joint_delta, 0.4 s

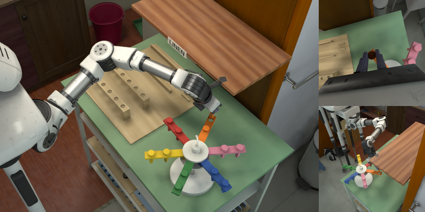R joints -19 108 84 90 101 86 107, 823 -254 257, 51 0 -86, 0 -100 0, 22. Torso joints 631. Camera 84 -879 1411, 39 50 -77, 80 -61 1

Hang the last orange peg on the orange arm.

R497486515513515487488478
